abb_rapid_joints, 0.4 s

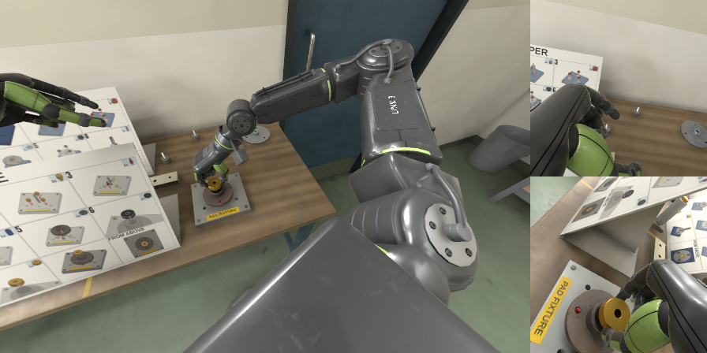R joints 111 53 -121 117 101 -36 -8, 426 -130 994, -1 0 -100, 43 90 -1, 19, tips 14 23 124, 14 71 125, 6 43 64, -10 41 58, -22 41 52. L joints 91 38 -63 104 76 -64 85, 523 15 1236, 0 -73 -69, -100 -1 0, 40, tips 15 -9 124, 15 -85 125, 6 -43 74, -10 -40 66, -22 -39 60. Torso joints 455. Base. Head -39 51. Camera 83 -48 1419, 49 -40 -78, -63 -78 0
T_ROB_R: MoveAbsJ [111.3,52.8,-120.8,116.8,100.8,-35.9,-7.8], vmax, fine, tool0;
T_ROB_R: g_MoveTo 19.0;
T_ROB_R: Set_thumb [14.5,23.5,124.2];
T_ROB_R: Set_index [14.5,71.3,125.2];
T_ROB_R: Set_middle [6.5,43.5,64.4];
T_ROB_R: Set_ring [-9.6,41.3,57.5];
T_ROB_R: Set_little [-21.6,41.0,52.3];
T_ROB_L: MoveAbsJ [91.0,38.3,-63.0,104.4,75.5,-64.0,84.9], vmax, fine, tool0;
T_ROB_L: g_MoveTo 39.9;
T_ROB_L: Set_thumb [15.3,-9.1,124.3];
T_ROB_L: Set_index [15.0,-84.7,125.2];
T_ROB_L: Set_middle [6.3,-43.2,73.9];
T_ROB_L: Set_ring [-10.3,-40.3,66.0];
T_ROB_L: Set_little [-21.6,-39.5,59.5];
Set_torso [455.3];
Set_base [0.0,0.0,0.0];
Set_head [-38.8,50.8];

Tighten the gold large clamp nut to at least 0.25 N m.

T_ROB_R: MoveAbsJ [110.1,52.6,-119.1,127.2,62.6,-45.2,51.7], vmax, fine, tool0;
T_ROB_R: g_MoveTo 4.0;
T_ROB_R: Set_thumb [16.7,43.9,119.2];
T_ROB_R: Set_index [17.5,50.3,119.4];
T_ROB_R: Set_middle [6.5,44.5,62.9];
T_ROB_R: Set_ring [-10.6,42.2,55.8];
T_ROB_R: Set_little [-21.4,41.5,51.2];
T_ROB_L: MoveAbsJ [90.7,38.6,-63.2,104.9,75.2,-63.7,85.2], vmax, fine, tool0;
T_ROB_L: Set_thumb [15.3,-9.7,124.1];
T_ROB_L: Set_middle [6.4,-43.9,73.4];
T_ROB_L: Set_ring [-10.3,-40.2,65.9];
T_ROB_L: Set_little [-20.9,-39.6,58.9];
Set_torso [458.6];
Set_base [-0.1,-0.1,0.0];
Set_head [-38.6,50.8];
